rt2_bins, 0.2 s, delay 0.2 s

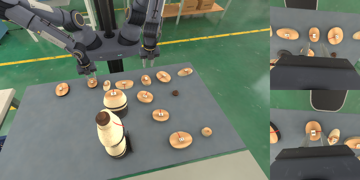R 313 -155 57, 1 0 -100, -16 99 0, 36. L 355 225 151, 0 0 -100, 0 100 0, 37. Base. Camera 914 54 691, -58 9 -81, 17 99 -2

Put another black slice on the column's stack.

0 127 128 128 128 128 128 171 127 128 128 128 128 128 169 128 128 128
